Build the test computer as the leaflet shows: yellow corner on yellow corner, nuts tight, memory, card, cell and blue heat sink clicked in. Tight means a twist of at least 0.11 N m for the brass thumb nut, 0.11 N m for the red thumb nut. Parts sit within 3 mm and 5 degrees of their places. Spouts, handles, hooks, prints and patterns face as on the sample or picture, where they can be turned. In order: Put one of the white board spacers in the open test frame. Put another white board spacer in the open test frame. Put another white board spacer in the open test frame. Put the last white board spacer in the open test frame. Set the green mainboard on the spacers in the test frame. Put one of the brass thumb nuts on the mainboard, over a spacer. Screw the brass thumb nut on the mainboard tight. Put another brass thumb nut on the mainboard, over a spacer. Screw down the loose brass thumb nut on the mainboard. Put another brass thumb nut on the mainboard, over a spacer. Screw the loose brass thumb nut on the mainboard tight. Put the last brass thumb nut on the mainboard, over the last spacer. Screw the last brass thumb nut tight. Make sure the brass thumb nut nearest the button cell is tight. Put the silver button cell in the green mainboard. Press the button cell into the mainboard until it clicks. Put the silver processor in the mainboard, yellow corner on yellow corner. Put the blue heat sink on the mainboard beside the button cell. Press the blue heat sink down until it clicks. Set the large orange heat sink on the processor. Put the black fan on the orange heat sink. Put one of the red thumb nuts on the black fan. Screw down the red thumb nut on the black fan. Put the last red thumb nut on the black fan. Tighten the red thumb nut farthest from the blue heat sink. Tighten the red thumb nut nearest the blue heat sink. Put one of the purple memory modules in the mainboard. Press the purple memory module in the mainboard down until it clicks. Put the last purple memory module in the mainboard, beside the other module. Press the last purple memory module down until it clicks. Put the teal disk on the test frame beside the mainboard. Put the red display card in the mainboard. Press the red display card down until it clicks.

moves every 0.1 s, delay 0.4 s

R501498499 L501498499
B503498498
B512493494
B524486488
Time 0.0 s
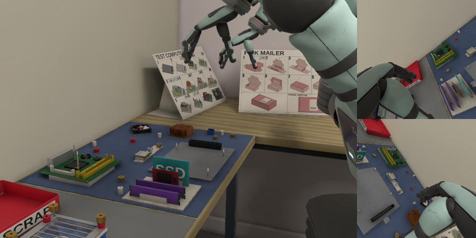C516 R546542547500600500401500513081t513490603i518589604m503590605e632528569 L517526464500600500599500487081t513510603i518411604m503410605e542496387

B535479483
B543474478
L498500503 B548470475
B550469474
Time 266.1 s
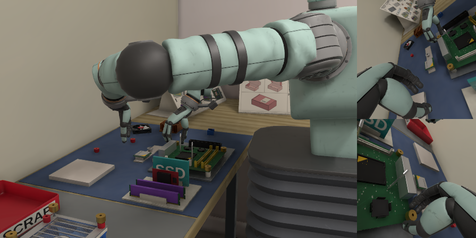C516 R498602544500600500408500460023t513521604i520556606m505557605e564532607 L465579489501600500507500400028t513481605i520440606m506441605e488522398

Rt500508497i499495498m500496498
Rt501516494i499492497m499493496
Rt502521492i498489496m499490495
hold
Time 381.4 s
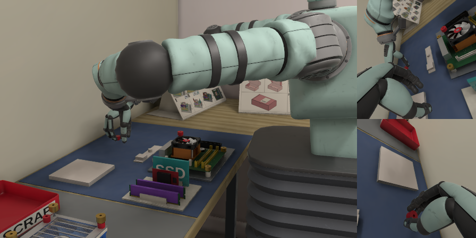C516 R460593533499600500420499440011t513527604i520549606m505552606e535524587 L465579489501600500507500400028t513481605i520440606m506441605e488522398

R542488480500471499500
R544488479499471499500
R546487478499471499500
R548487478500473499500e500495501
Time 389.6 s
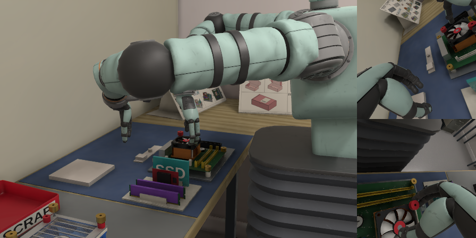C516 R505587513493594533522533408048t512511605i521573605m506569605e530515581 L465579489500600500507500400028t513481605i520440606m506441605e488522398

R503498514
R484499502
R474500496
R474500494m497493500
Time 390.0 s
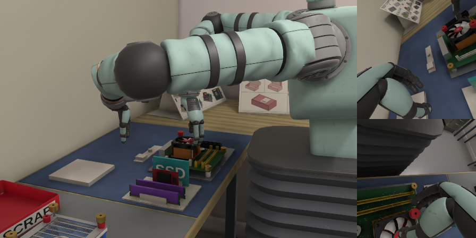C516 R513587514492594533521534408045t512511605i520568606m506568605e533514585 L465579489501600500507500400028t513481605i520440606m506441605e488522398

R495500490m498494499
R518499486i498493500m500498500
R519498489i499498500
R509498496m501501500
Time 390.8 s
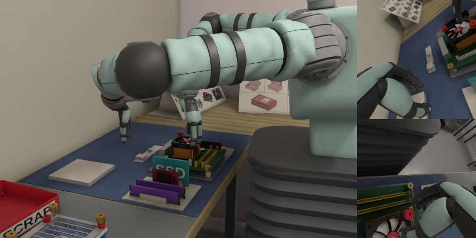C516 R510587509492594533522534408044t512511605i520567606m506568605e529514580 L465579489500600500507500400028t513481605i520440606m506441605e488522398

R509498513
R514497524
R501498517
R485499503
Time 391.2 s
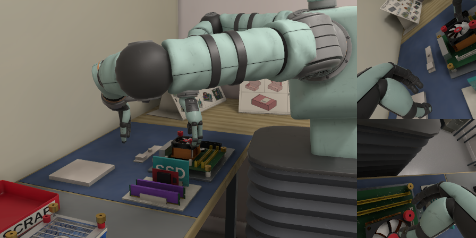C516 R510587509492594533522534408045t512511605i520568606m505568605e529514580 L465579489501600500507500400028t513481605i520440606m506441605e488522398

R475500496m499495500
R475500494
R495500490i498495500m499493499
R519499488i498493500m500499500e496494494
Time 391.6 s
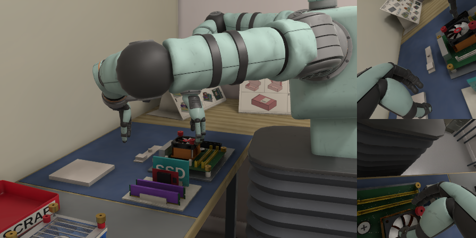C516 R510586515492594532522533408049t512511605i520568606m507576606e532514584 L465579489500600500507500400028t513481605i520440606m506441605e488522398

R527498502i500498500
R521498518500500500500
R503499515m500501500
R484499503
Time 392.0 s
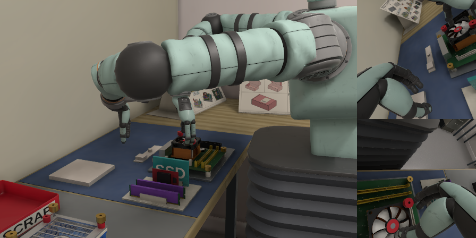C516 R508587510493594533522534408045t512511605i520569605m505567605e530514580 L464580489501600500507500400028t513481605i520440606m506441605e488522398

R474499496m499497499
R474500494m498492499
R495500490m499493499
R519499488i498493500m500498500
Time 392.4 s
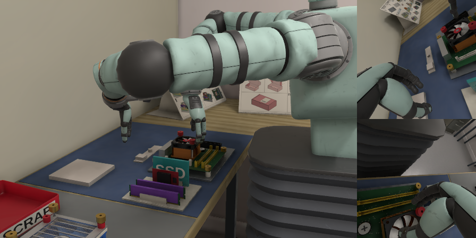C516 R510586515493594532522533408049t512511605i520568605m507575606e532513584 L465579489500600500507500400028t513481605i520440606m506441605e488522398

R526498502i499498500
R521498518m500501501
R503498515
R484499503
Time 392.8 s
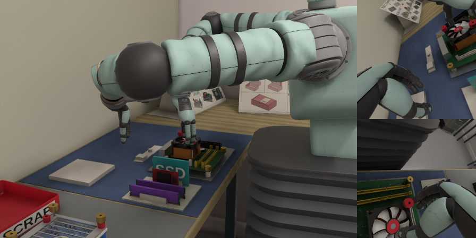C516 R509587510493594533522534408045t512511605i520568605m505567605e529513580 L464580489501600500507500400028t513481605i520440606m506441605e488522398

R474500496
R474500494m498492499
R494499490m499493499
R518499488i499493500m500498500
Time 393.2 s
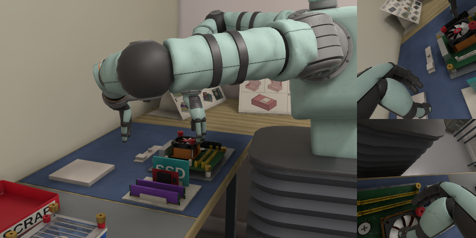C516 R509587514493594532522533408049t512511605i520569606m507576606e532513584 L465579489500600500507500400028t513481605i520440606m506441605e488522398

R527498502i500498500
R521498518m500501500
R502498515i500501500
R484499503
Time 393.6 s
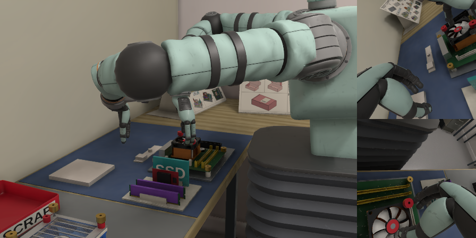C516 R508587510493594533522534408045t512511605i520568605m505567605e529514580 L464580489501600500507500400028t513481605i520440606m506441605e488522398

R474500496
R474500494m497492500
R495499489i498495500m499493499
R519499488i498493500m500498500
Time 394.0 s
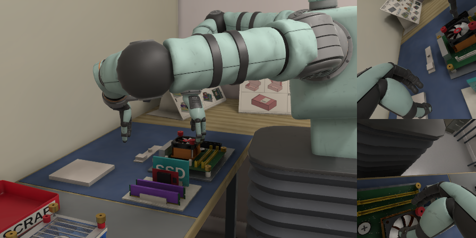C516 R510586515493594532522533408049t512511605i520568605m508575606e532513584 L465579489500600500507500400028t513481605i520440606m506441605e488522398

R527498503i500498500
R521498518m500501500
R502498514e507497509
R484499503
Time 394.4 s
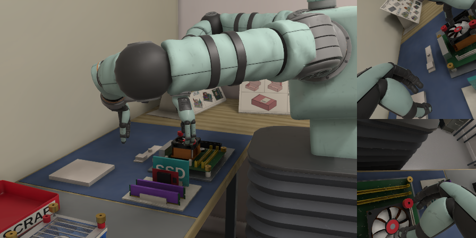C516 R508587510493594533522534408045t512511605i520568605m505567605e529514580 L464580489501600500507500400028t513481605i520440606m506441605e488522398

R474500496
R474500494m498492500
R495499490m499493500
R519499488i497493500m500498500
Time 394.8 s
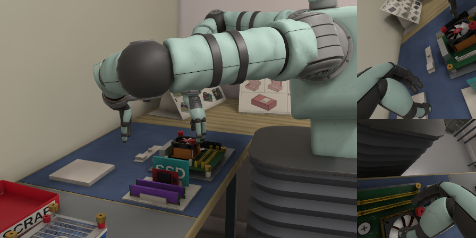C516 R510586515493594532522533408048t512511605i520568605m507575605e532512584 L465579489500600500507500400028t513481605i520440606m506441605e488522398

R526498502i499498500m500501500
R521498518
R503499514m500501500
R484499503
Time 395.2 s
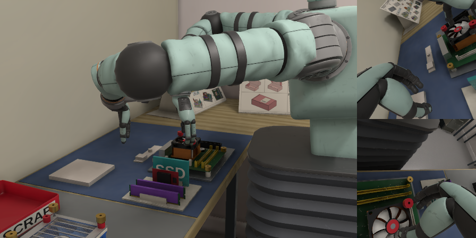C516 R508587510493594533522534408045t512511605i520568605m505567605e529513580 L464580489501600500507500400028t513481605i520440606m506441605e488522398

R474499497
R474500494m498492500
R495500489m499493500
R518499485i498493500m500498500
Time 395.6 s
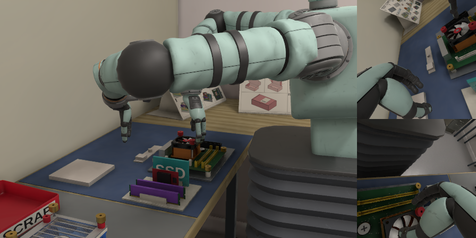C516 R510586515493594532522533408048t512511605i520568605m507575606e532513584 L465579489500600500507500400028t513481605i520440606m506441605e488522398

R519498489i500498500
Rm500501500
Ri500501500m500501500
Ri500501500
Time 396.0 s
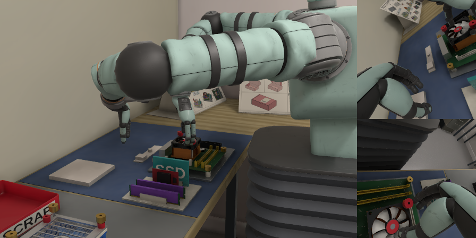C516 R508587510493594533522534408044t512511605i520568605m505567606e529513579 L464580489501600500507500400028t513481605i520440606m506441605e488522398

hold
hold
R509498514
R514498525
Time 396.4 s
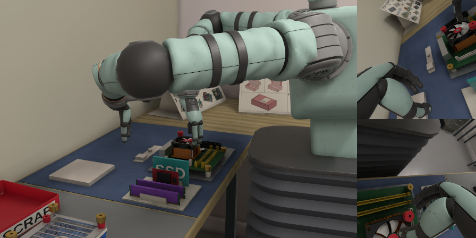C516 R510587509493594533522534408045t512511605i520568605m505568605e529513579 L465579489500600500507500400028t513481605i520440606m506441605e488522398

R502499516
R485499503
R475499497
R474500494m498491499
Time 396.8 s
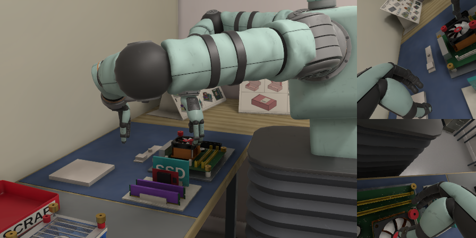C516 R512587514492594533522534408046t512511605i520568605m505570606e533512584 L465579489501600500507500400028t513481605i520440606m506441605e488522398

R494500489i498495500m499492499
R519499488i498492500m500498500
R527498502i500498500m500501500e505493507
R521498518
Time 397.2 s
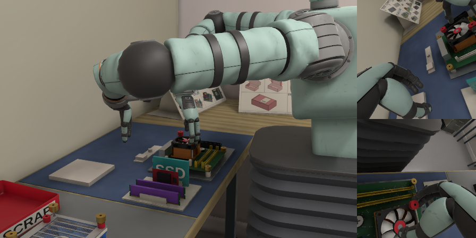C516 R504587512493594533522533408047t512511605i521572605m505568605e530514581 L465579489501600500507500400028t513481605i520440606m506441605e488522398

R502498514
R484499503
R474500497m499496500
R474500494m498491500
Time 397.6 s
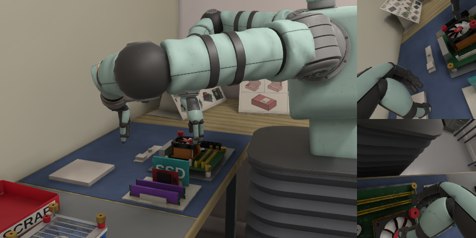C516 R513587515492594533522534408046t512511605i520568605m506570605e532511584 L465579489500600500507500400028t513481605i520440606m506441605e488522398

R495500490m499493500
R519499488i498492500m500499500
R527498502i499498500
R521498518
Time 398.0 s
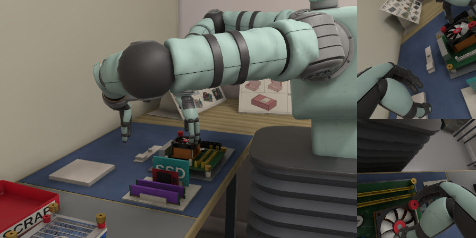C516 R505587513493594533522533408049t512511605i522574605m506569605e530513581 L465579489500600500507500400028t513481605i520440606m506441605e488522398

R502498515i500501500
R484499503
R474500496
R474500494m497491500
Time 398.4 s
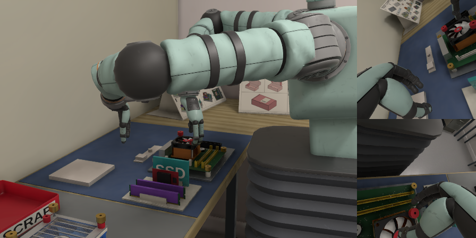C516 R513587515492594533522534408046t512511605i520567605m506570606e532511584 L465579489500600500507500400028t513481605i520440606m506441605e488522398

R495500490i498495500m498493499
R519499488i498493500m500498500
R527498502i499498500m500501500
R521498518
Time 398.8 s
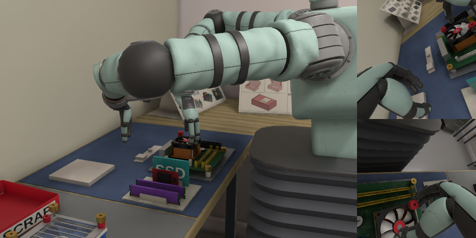C516 R505587513493594533522533408049t512511605i521574605m506569605e530513581 L465579489500600500507500400028t513481605i520440606m506441605e488522398

R502498514m500501500
R484499503
R474500497i501500500
R474500494m498491499
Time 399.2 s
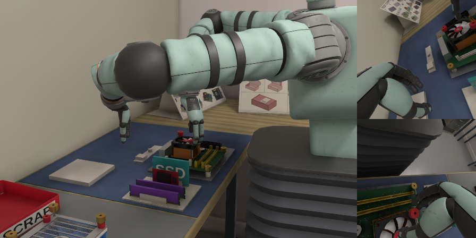C516 R513587514492594533522534408045t512511605i519568605m505569605e532512584 L465579489501600500507500400028t513481605i520440606m506441605e488522398

R495500490i498495500
R519499488i498493500m500499500e496494493
R527498502i499498500
R521498518
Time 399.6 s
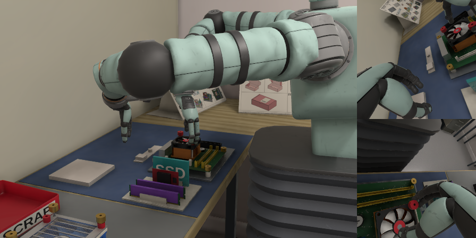C516 R504587512493594533522534408047t512511605i521571605m505568605e530513581 L465579489501600500507500400028t513481605i520440606m506441605e488522398

R502499515
R484499503
R474500496
R474500494m498492500
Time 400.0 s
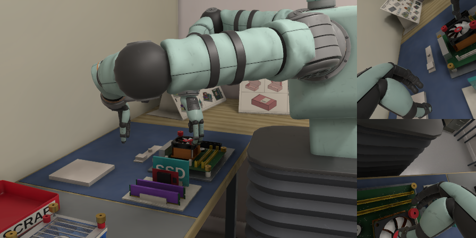C516 R513587515492594533522534408046t512511605i520568605m506570605e532511584 L465579489500600500507500400028t513481605i520440606m506441605e488522398

R495499490m499493499
R519499488i498493500m500498500
R526498502i500498500
R521498518i501500500m500501500
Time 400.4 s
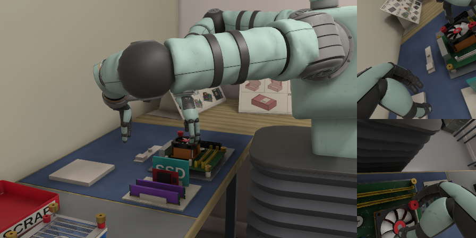C516 R505587513493594533522533408048t512511605i521574605m506569605e530512581 L465579489500600500507500400028t513481605i520440606m506441605e488522398

R502499515i500501500m500501500
R484499503i500501500
R474499496
R474500494m497492500
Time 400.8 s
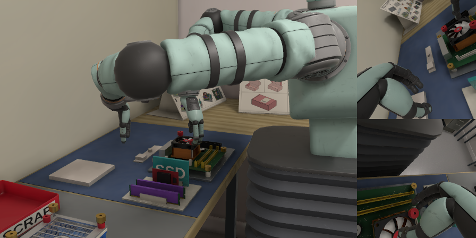C516 R513587514492594533522534408045t512511605i520567605m506568605e532511584 L465579489501600500507500400028t513481605i520440606m506441605e488522398

R495500489i498495500m498493499
R518499485i498493500m500498500
R518497490i500498500
R508497496m501501500
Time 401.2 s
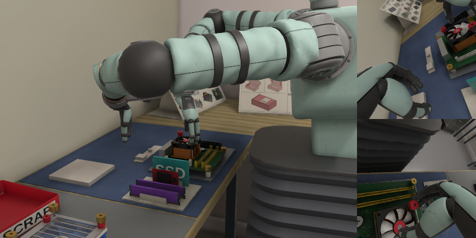C516 R505587513493594533522533408049t512511605i521574605m506570605e530512581 L465579489500600500507500400028t513481605i520440606m506441605e488522398

hold
hold
Ri500501500
R501499501
